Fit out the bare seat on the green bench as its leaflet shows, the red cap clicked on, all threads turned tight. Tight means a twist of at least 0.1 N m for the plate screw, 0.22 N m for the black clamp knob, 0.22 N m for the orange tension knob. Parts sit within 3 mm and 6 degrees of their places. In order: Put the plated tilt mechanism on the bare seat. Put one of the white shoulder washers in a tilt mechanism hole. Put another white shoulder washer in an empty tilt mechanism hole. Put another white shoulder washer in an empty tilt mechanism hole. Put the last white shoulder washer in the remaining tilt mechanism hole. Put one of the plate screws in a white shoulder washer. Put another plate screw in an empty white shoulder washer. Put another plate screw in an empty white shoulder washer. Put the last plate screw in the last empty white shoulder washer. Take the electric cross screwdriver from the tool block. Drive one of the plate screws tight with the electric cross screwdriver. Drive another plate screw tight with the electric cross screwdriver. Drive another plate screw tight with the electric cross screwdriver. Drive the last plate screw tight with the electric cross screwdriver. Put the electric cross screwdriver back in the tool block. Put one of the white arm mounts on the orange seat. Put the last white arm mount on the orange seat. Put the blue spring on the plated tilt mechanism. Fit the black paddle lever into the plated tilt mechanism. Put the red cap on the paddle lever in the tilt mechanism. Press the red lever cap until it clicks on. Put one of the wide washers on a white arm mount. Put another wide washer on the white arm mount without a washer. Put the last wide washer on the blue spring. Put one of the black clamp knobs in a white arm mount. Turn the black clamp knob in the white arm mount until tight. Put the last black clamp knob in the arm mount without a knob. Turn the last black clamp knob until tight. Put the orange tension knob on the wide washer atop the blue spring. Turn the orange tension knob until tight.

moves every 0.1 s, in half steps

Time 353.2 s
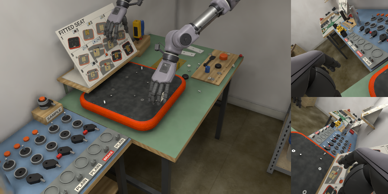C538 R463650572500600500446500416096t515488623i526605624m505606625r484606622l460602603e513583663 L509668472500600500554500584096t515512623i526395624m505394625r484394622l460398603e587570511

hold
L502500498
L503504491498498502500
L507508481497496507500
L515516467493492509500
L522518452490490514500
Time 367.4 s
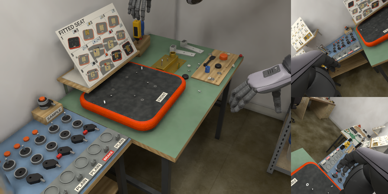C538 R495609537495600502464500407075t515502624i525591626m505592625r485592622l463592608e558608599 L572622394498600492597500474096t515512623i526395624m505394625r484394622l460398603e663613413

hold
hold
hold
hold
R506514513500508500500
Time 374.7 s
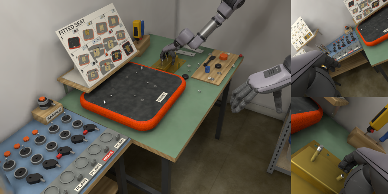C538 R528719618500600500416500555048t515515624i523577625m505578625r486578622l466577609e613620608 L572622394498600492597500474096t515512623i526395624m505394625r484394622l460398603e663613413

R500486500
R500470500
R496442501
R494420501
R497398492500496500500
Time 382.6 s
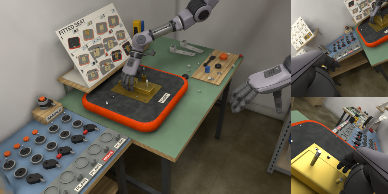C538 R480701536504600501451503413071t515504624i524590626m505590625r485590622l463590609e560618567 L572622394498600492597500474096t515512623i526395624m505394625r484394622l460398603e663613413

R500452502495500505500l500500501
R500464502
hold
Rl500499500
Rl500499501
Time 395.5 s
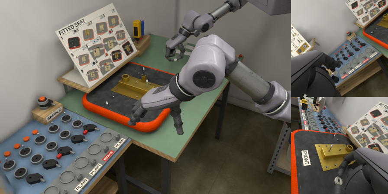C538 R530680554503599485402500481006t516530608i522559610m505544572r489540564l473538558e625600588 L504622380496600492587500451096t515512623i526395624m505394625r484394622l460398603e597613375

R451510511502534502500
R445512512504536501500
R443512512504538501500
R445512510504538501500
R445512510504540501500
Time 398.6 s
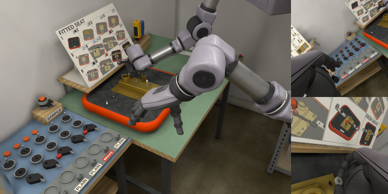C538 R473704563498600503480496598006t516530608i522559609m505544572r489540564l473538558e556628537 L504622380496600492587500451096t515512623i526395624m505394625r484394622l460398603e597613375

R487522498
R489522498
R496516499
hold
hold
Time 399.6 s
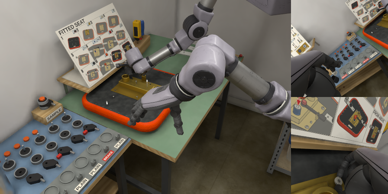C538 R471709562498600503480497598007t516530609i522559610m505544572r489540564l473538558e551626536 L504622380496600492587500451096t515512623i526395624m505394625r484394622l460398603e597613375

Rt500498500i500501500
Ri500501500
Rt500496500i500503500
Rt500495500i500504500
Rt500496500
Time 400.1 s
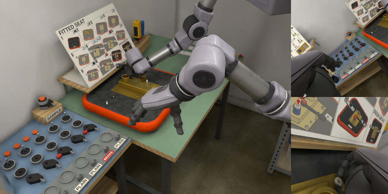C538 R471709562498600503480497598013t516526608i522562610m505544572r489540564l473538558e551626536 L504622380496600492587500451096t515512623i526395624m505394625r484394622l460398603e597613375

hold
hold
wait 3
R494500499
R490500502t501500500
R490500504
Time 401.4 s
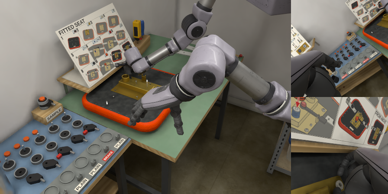C538 R470709564498600503480497598015t516524608i522563610m505544572r489540564l473538558e550626537 L505622380496600492587500451096t515512623i526395624m505394625r484394622l460398603e597613375

R500500500i500501500
R499500496
hold
Ri500501499
hold
Rt500498500
R500498498
R504482499
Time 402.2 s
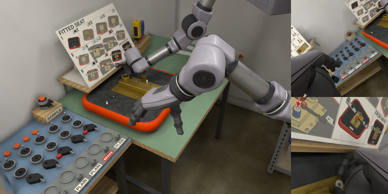C538 R470709563498600503480497598015t516524608i522564609m505544572r489540564l473538558e550626536 L505622380496600492587500451096t515512623i526395624m505394625r484394622l460398603e597613375

R513464506500498500500i500501501
R539462526500494500500t500499500
R565470550500490500500t499501500i500502501
R583484567502488500500t499503500m500500501r500500501l500500501
R582492577502490498500
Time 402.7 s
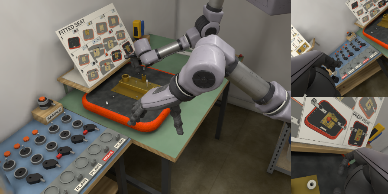C538 R483701572498600503474496597016t516524609i523566610m505544572r489540565l473538558e569630546 L505622380496600493587500451096t515512623i526395624m505394625r484394622l460398603e597613375

R573498581500490498500t500503500m500500502l500500502
R568500586500490500500r500500501
R561504583500492500500
R549506575500494500500
R534508557500496500500
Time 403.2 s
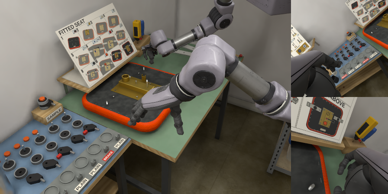C538 R500701593498600503467497594013t516527609i523566610m505544574r489540566l473538560e587627566 L505622380496600493587500451096t515512623i526395624m505394625r484394622l460398603e597613375

R523510539500496500500
R512508520
hold
R500500500
hold
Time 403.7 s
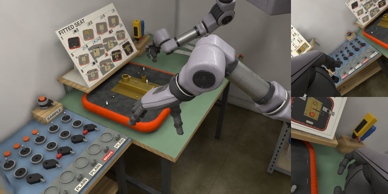C538 R503703598498600503465497594013t516527609i523566610m505544574r489540566l473538560e589625570 L504622380496600492587500451096t515512623i526395624m505394625r484394622l460398603e597613375

B499500500
B492503500
B479510500
B466517501
B456522501
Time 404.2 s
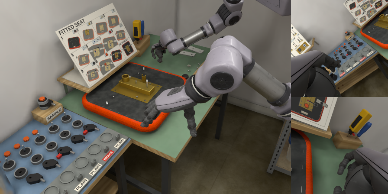C538 R514703596498600503465497594013t516527609i523566610m505544574r489540566l473538560e597625568 L515622377496600492587500451096t515512623i526395624m505394625r484394622l460398603e605613373

B449524501
B448525501
R502500502 B452523501
B462519500
B474512500
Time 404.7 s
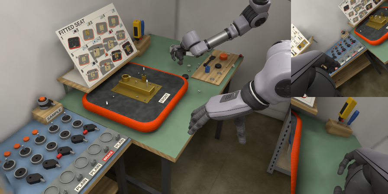C538 R541703589498600503465497593013t516527609i523566610m505544574r489540566l473538560e625625562 L543622371496600492587500451096t515512623i526395624m505394625r484394622l460398603e633613367

B489505500
hold
hold
hold
hold
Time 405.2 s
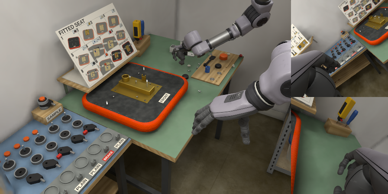C538 R541703589498600503465497593013t516527609i523566610m505544574r489540566l473538560e628625561 L544622371496600492587500451096t515512623i526395624m505394625r484394622l460398603e636613366

hold
hold
R513504514500498500500t500499500i500501500
R527510530500496500500
R543514547500494500500
R552518556500494500500
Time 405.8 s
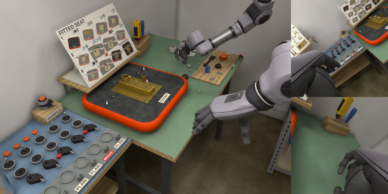C538 R547704595498600503462497592014t516526609i523567610m505544574r489540566l473538560e631622566 L544622371496600492587500451096t515512623i526395624m505394625r484394622l460398603e636613366

R560522563500492500500
R560522563500492500500
R552520556500494500500
R540518544500496500500
R527516530500496500500
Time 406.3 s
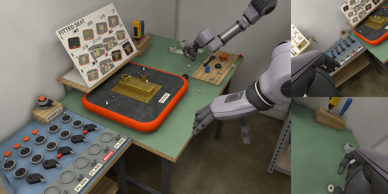C538 R561710610498600503457497590015t516526609i523567610m505544574r489540566l473538560e638615575 L544622371496600492587500451096t515512623i526395624m505394625r484394622l460398603e636613366

R517512517
R508508509
R505504505
hold
R500500502
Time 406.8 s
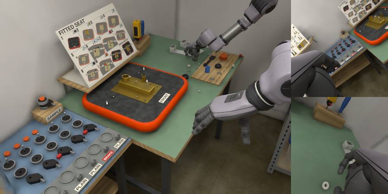C538 R563712612498600503456497590015t516526609i523567610m505544574r489540566l473538560e639615576 L544622371496600492587500451096t515512623i526395624m505394625r484394622l460398603e636613366

hold
hold
hold
R496520499
R491540497500498502500
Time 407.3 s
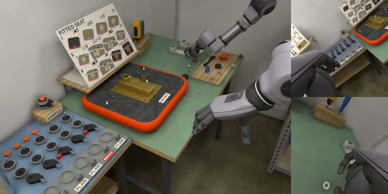C538 R563715613498600503456497590015t516526609i523567610m505544574r489540566l473538560e638616575 L544622371496600492587500451096t515512623i526395624m505394625r484394622l460398603e636613366

R489548496
R491548497
R496538499
R498526498
R500514500
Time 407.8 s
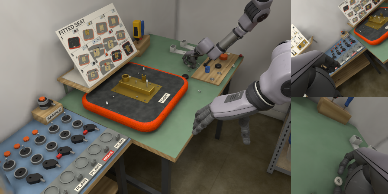C538 R561725612497600503455496589015t515526608i523567610m505544574r489540566l473538560e629622567 L544622371496600492587500451096t515512623i526395624m505394625r484394622l460398603e636613366

hold
hold
Rt500501501i500498500
Rt500505501i499495500
hold
Ri499495500
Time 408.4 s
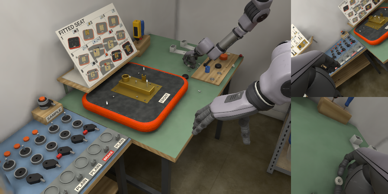C538 R561725612497600502455497589009t515529608i522563610m505544574r489540566l473538560e629622567 L544622371496600492587500451096t515512623i526395624m505394625r484394622l460398603e636613366

Ri499495500
Ri499495500
Rt500502501i499495500
Rt500499500i500499499m500500499
R502504500r500500499l500500499
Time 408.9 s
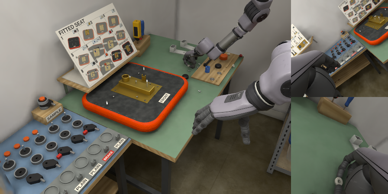C538 R561725612497600503455496589006t515530608i522558610m505544574r489540566l473538560e629622567 L544622371496600492587500451096t515512623i526395624m505394625r484394622l460398603e636613366

Rm500500498
Rt500499501r500500498l500500498
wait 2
R502494500
R502484498
R501474492500498500500t500502500i500498500
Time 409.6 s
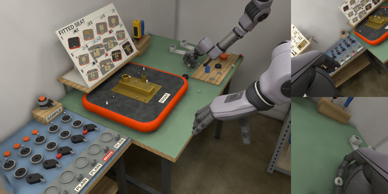C538 R561723612497600503455496589008t515529608i522559609m505544572r489540564l473538558e630621568 L544622371496600492587500451096t515512623i526395624m505394625r484394622l460398603e636613366

R499466480500494500500t500502500
R496460454500486500500
R492454428500480500500
R487454411500476500500i500498499
R483454403500472500500
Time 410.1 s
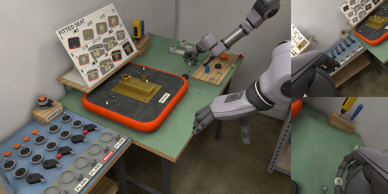C538 R559712598497600503443496582006t515529609i522558610m505544572r489540564l473538558e642618569 L544622371496600492587500451096t515512623i526395624m505394625r484394622l460398603e636613366

R479456404498470498500
R475456403498470498500
R467458404500468500500
R465460405500468500500
R460462408498468500500
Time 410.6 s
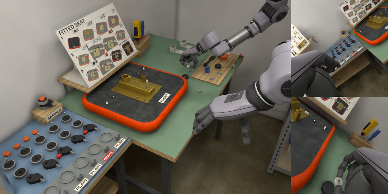C538 R552701572497600502422496563006t515529609i522558609m505544572r489540564l473538558e647620561 L544622371496600492587500451096t515512623i526395624m505394625r484394622l460398603e636613366

R454464409498468500500
R448464410498468500500
R444466412498468500500
R439470415500466500500
R433474418500466500500
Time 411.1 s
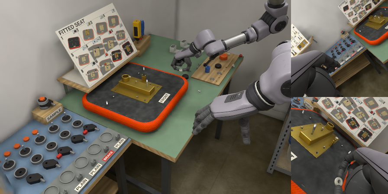C538 R538691548496600501407496537006t515529609i522558609m505544572r489540564l473538558e642627546 L544622371496600492587500451096t515512623i526395624m505394625r484394622l460398603e636613366

R430478423498468500500
R424480424498468500500
R421486428500468500500
R417490431500468500500
R414500436500468500500
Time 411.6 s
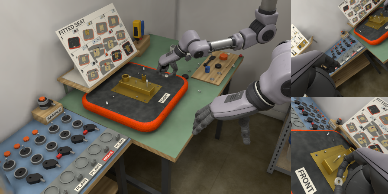C538 R517687528497600500400497508006t515529609i522558609m505544572r489540564l473538558e623632532 L544622371496600492587500451096t515512623i526395624m505394625r484394622l460398603e636613366

R411510440500468500500
R414526446498470500500
R421540453498474500500
R440554468500482502500
R462560480500490502500
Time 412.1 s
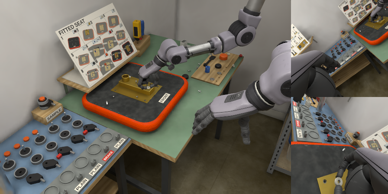C538 R495695515497600499402497482006t515529609i522558609m505544572r489540564l473538558e599629525 L544622371496600492587500451096t515512623i526395624m505394625r484394622l460398603e636613366

R482552491500494500500
R494534499
R498520502
R502512502
R500506500
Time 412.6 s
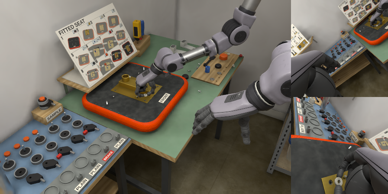C538 R493704513497600498402497480006t515529609i522558609m505544572r489540564l473538558e592627523 L544622371496600492587500451096t515512623i526395624m505394625r484394622l460398603e636613366

hold
hold
hold
R499512492
R496524487
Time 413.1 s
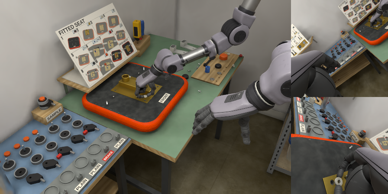C538 R492706512497600498402497480006t515529609i522558609m505544572r489540564l473538558e592627523 L544622371496600492587500451096t515512623i526395624m505394625r484394622l460398603e636613366

R496524489
R499518496
hold
hold
hold
hold
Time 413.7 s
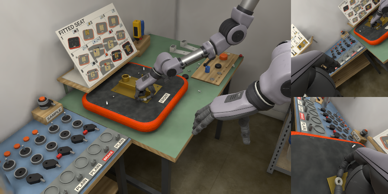C538 R492709512497600498402497480006t515529609i522558609m505544572r489540564l473538558e589626521 L544622371496600492587500451096t515512623i526395624m505394625r484394622l460398603e636613366

R500500500
R502498500
hold
R502502498
hold
